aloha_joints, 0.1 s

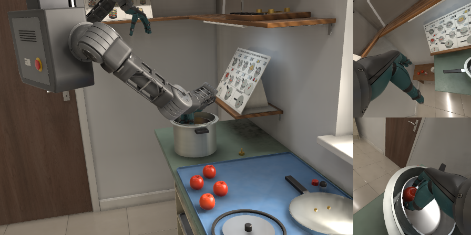R joints 39 20 -45 64 77 -72 -54, 542 -84 122, -21 5 -98, 21 98 0, 29, tips 15 16 124, 15 76 125, 6 45 63, -10 43 56. L joints 72 46 -39 103 57 -102 37, 579 264 562, 0 0 -100, -100 0 0, 96, tips 15 12 123, 21 -106 124, 4 -106 125, -13 -107 122. Torso joints 564. Base. Camera -531 -1239 687, 63 71 -31, 74 -67 -6
[1.264, 0.806, -0.686, 1.804, 0.997, -1.777, 0.651, 1.00, 0.015, 0.012, 0.123, 0.021, -0.106, 0.124, 0.004, -0.106, 0.125, -0.013, -0.107, 0.122, 0.688, 0.345, -0.779, 1.121, 1.335, -1.264, -0.943, 0.30, 0.015, 0.016, 0.124, 0.015, 0.076, 0.125, 0.006, 0.045, 0.063, -0.010, 0.043, 0.056, 0.564, 0.000, 0.000, 0.000]

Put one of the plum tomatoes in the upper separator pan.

[1.264, 0.806, -0.686, 1.804, 0.997, -1.776, 0.651, 1.00, 0.015, 0.012, 0.123, 0.021, -0.106, 0.124, 0.004, -0.106, 0.125, -0.013, -0.107, 0.122, 0.685, 0.340, -0.780, 1.113, 1.333, -1.257, -0.951, 0.15, 0.016, 0.028, 0.122, 0.017, 0.064, 0.123, 0.006, 0.044, 0.063, -0.010, 0.043, 0.056, 0.564, 0.000, 0.000, 0.000]
